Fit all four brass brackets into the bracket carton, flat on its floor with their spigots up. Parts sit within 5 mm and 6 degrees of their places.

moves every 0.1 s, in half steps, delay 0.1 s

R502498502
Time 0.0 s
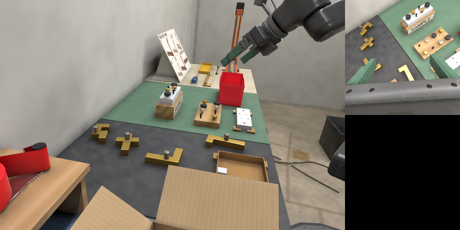C525 R546541434447573542568507573110e660460420

B500501504
B500505514
B499510527
B499514540
B498517551
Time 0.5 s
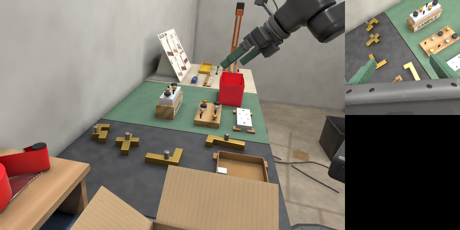C525 R544541424444573539563507577110e658460417

B498521561
B497523568
B497524572
B497525573
B497524571
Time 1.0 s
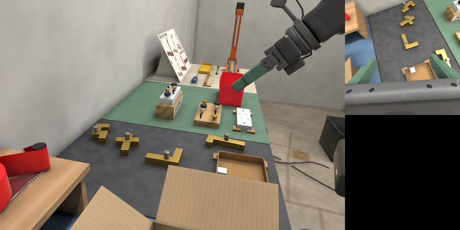C525 R539541377436573524542507591110e652460399

B497523567
B498521561
B499518552
B499514541
B499510529
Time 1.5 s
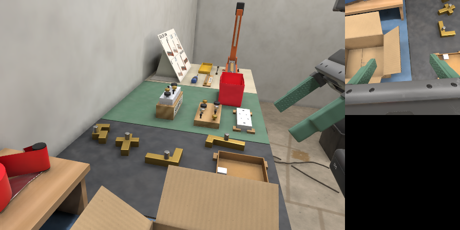C525 R545541333432573509520507598110e649460380

B499505516
R500500502
hold
hold
hold
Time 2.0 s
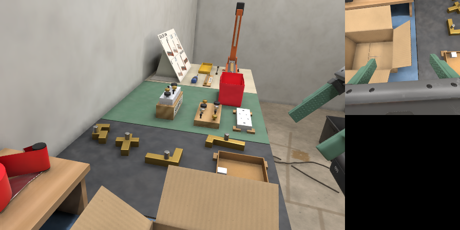C525 R547541326432573506516507599110e650460376

hold
hold
R502506518500496500460
R503514534500492502460
R506522556500488502460
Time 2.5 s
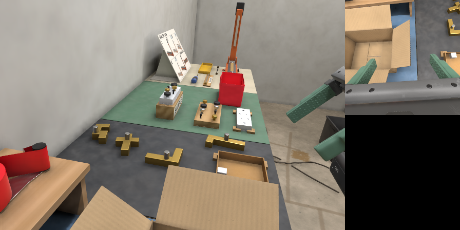C525 R547542328432573505514507599110e650460376

R508532576500486500460
R508540596502486500460
R510546606504484501472
R511548612504484501500
R511550612504482499500
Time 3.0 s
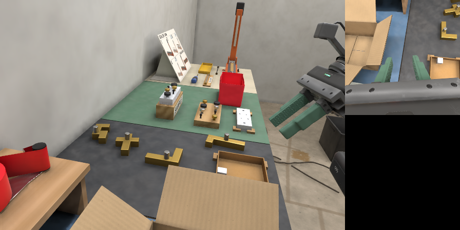C525 R549553352431573496499504600040e655458386

R509550611504482499500
R509550611504482499500
R510550608504482497500
R512548608504482497500
R510546608504482497500
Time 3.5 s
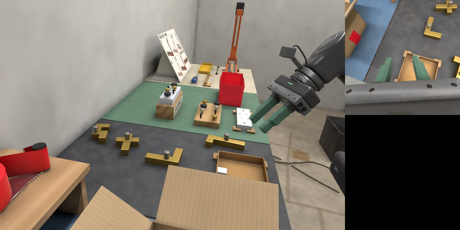C525 R552567382434574486482501598040e654458391

R511548610503484495500
R511550610501484496500
R511550610502484498500
R511550612502486498500
R511548610500486498500
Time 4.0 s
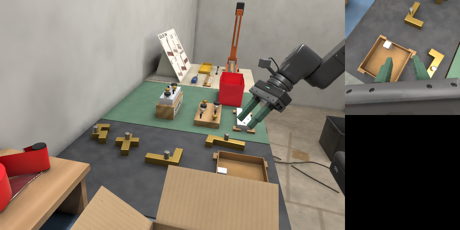C525 R555581412439576477465501594040e639461403

R508542598500486500500
R507534582500486502500
R506522560501488504500
R506512538501490504500
R504506518500494502500
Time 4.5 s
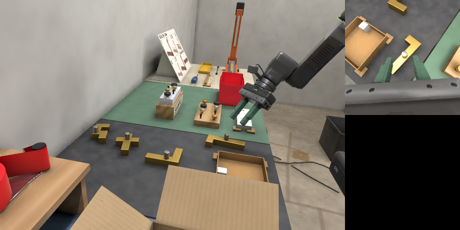C525 R557591435441575469453501589040e629469424

hold
hold
hold
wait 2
R502498498
R501496496
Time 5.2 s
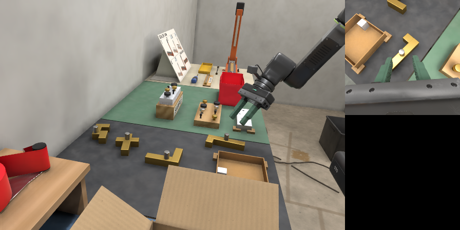C525 R557591437442575468452500588040e628470427

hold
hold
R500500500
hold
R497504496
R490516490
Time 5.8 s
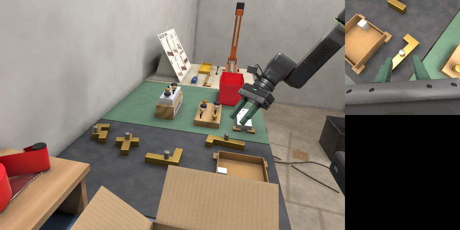C525 R557591436442575468452500588040e628470427

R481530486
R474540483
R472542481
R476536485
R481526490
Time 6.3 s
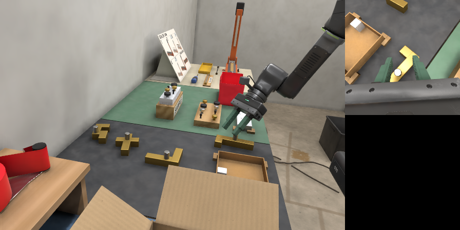C525 R551601432442575468452501588040e618475429

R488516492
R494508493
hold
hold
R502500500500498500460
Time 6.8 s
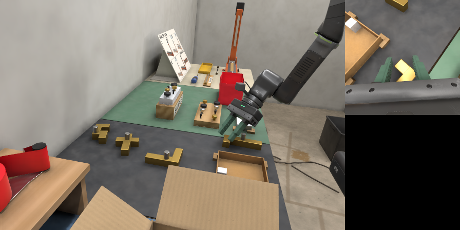C525 R548604431442575468452500588040e613478429

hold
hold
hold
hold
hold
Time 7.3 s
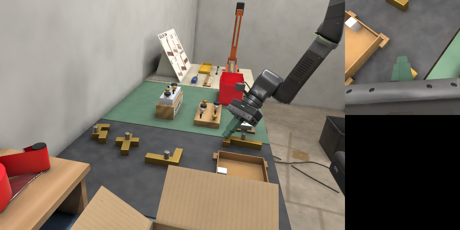C525 R548604431442575467451500587000e613478429

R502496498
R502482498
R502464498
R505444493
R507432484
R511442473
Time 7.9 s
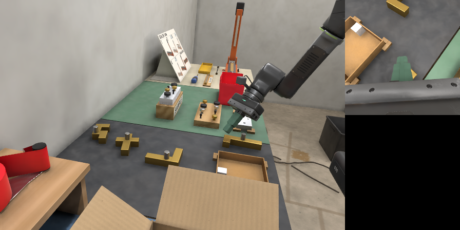C525 R548597430442575467451500587000e619474426

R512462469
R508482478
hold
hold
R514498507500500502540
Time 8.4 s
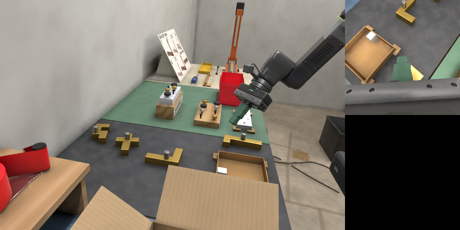C525 R550588425442575467451500587000e626468419

R532498516500498502500
R551500528
R563502538500502500500
R570508541
R567510537500502498500
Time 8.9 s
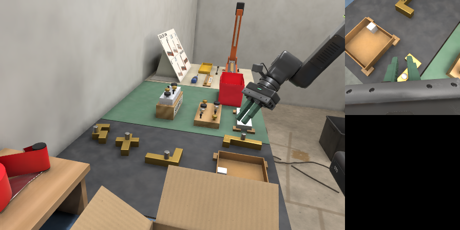C525 R560588431441574468451500587028e632467422

R551512528
R532510516
R514508507
R504502501
hold
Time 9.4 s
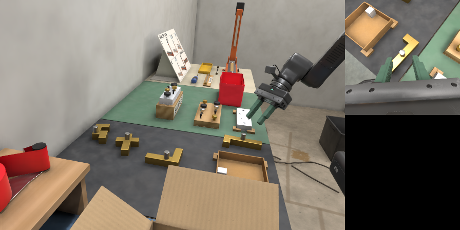C525 R572591438442574468452500588040e637467428

hold
R491512494502498500500
R481526488
R474538483500498498500
R472542481502498498500
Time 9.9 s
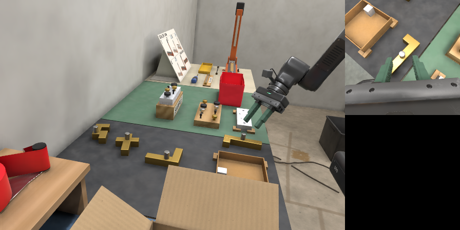C525 R569595436442575468451500587040e633469429

R474538483502498500500
R481530486
R488520490
R490512492
hold
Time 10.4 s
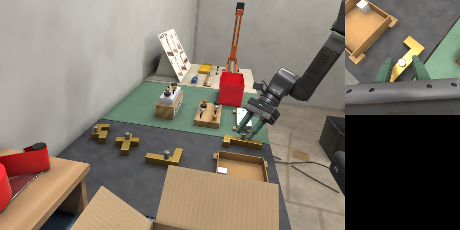C525 R563604433443576467450500587040e622474432

R500500498
hold
R502500500500500500460
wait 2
R502498498
hold
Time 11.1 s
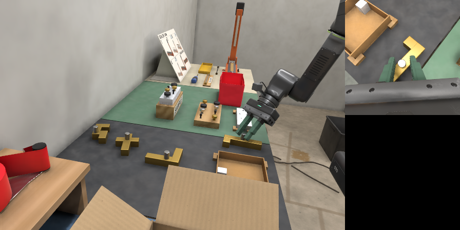C525 R563604433443575467450500587019e620475432

hold
R502488498
R502472498
R501450496
R501432487
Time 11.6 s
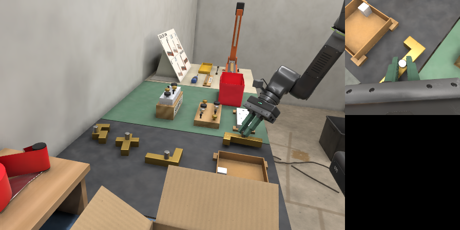C525 R563600432443576467450500587015e623473430

R501436475
R501454467
R501474473
R501488487
hold
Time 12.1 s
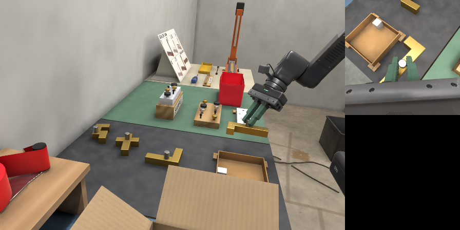C525 R563588426443576467450500587015e633466420

hold
hold
hold
R500498492501512496500
R501498484502524489500
R503498473503534485500
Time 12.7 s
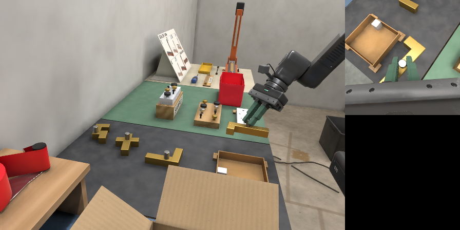C525 R563588425443577471456501590015e634465418

R503498465505544483500
R503496454505550485500
R503496446503554487500
R501496447504558491500
R502494449505560493500
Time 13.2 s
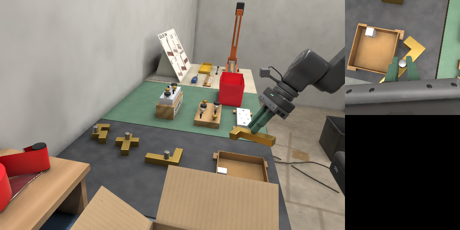C525 R563588414448586499501501600015e639461402

R506496452504558499500
R503496456505552505500
R499496457504552507500
R500498451504554511500
R503504446507552513500
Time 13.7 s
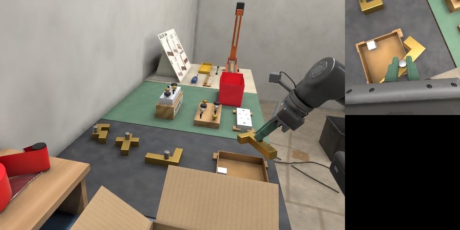C525 R564587401455584529552498585015e639461390

R502512449507546515500
R502520461509540512500
R501526477508534509500
R502528491505524505500
R502520500
